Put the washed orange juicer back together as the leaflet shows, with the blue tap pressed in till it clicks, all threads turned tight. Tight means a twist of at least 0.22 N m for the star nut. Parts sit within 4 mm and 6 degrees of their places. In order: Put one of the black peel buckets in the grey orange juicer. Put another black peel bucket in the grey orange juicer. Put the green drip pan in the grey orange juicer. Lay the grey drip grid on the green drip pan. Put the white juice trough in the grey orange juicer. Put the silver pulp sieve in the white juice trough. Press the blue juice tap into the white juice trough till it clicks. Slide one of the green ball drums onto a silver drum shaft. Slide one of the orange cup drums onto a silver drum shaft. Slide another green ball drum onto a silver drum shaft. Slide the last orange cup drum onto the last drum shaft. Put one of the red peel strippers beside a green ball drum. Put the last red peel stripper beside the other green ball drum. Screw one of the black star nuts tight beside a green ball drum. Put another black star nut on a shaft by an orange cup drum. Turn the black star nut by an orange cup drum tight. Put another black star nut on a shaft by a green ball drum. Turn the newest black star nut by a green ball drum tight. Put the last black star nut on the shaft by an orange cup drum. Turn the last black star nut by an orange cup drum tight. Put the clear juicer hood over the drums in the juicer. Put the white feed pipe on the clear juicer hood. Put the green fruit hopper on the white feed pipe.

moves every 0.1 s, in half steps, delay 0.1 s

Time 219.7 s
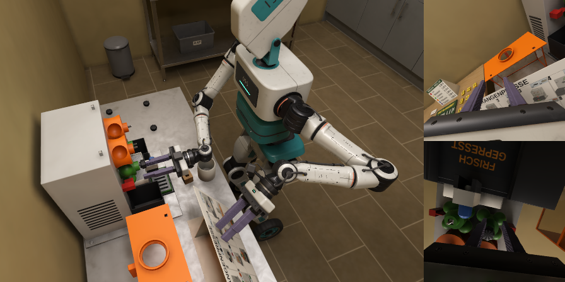C549 R434742422407500464536511407045e492735521 L510712346430550449476550583052e632687383

R514482469515498506500
R511468476514498507500
R507456486514498509500
R501452496514500509500
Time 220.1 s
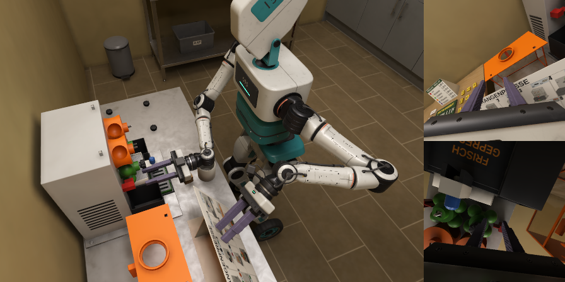C549 R436738415407501462537522410043e493732515 L510712345430550449476550583052e633687383

R498464506514502507500e484484498
R495470513514504507500
R490474526514504507500
R486486537515504506500
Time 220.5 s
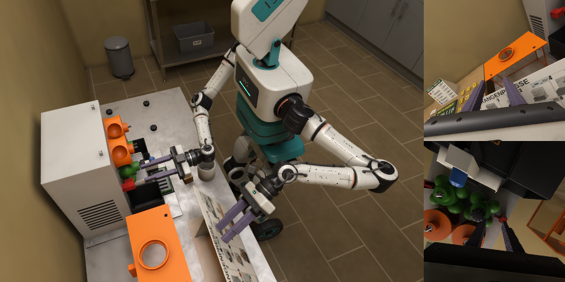C549 R436730416407500462536533412044e489729516 L510712346430550449476550583052e632687383

R485502539515502506500
R483514539515502506500
R486530533514502503500
R488544527514502503500
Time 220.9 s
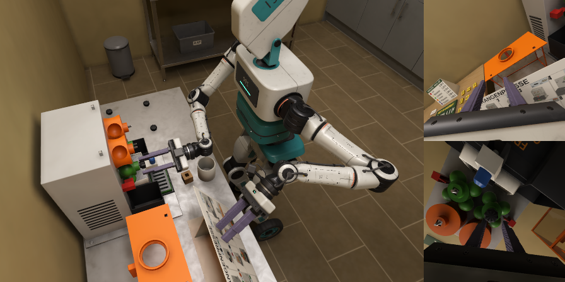C549 R433730422407499462534542416045e486729521 L510712346430550449476550583052e632687383

R492550521514502503500
R494546515514500503500e498504512
R500544504514500503500
R505544491516500502500
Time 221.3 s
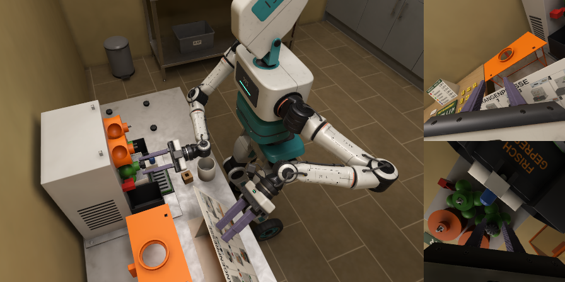C549 R431738427407499464530553420046e485731525 L510712346430550449476550583052e632687383

R512540474516498502500
R518524464514496503500
R518502464513496505500
R516486468515498506500
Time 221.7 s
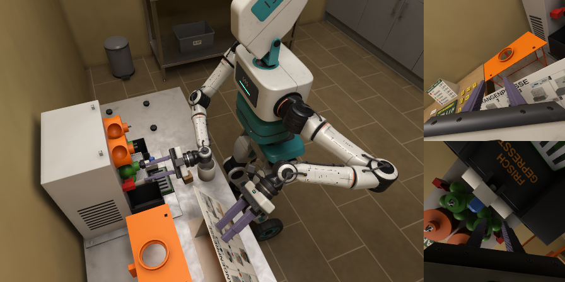C549 R433745423407501464529561427044e489731521 L510712346430550449476550583052e632687383

R516470468514498507500
R512460473514498509500
R507460488514500509500
R504464495514500509500
